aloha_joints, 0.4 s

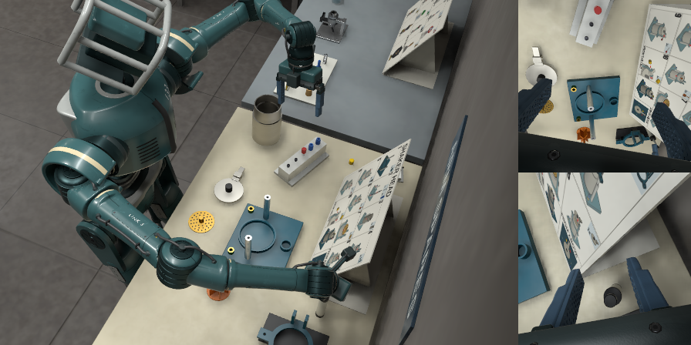R joints 90 20 -106 46 -49 62 -65, 644 -106 1019, 10 52 -85, 98 -18 0, 48. L joints 95 73 -73 117 -76 94 -56, 401 284 1172, 15 -21 -97, 96 -20 19, 110. Torso joints 486. Base. Camera 680 -784 2294, -21 57 -79, 92 38 3
[1.649, 1.269, -1.272, 2.040, -1.334, 1.633, -0.983, 1.00, 1.563, 0.355, -1.850, 0.803, -0.860, 1.078, -1.143, 0.44, 0.486, 0.000, 0.000, 0.000]

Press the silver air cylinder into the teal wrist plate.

[1.650, 1.270, -1.272, 2.041, -1.334, 1.633, -0.983, 1.00, 1.482, 0.352, -1.839, 0.758, -0.868, 1.041, -1.207, 0.44, 0.486, 0.000, 0.000, 0.000]
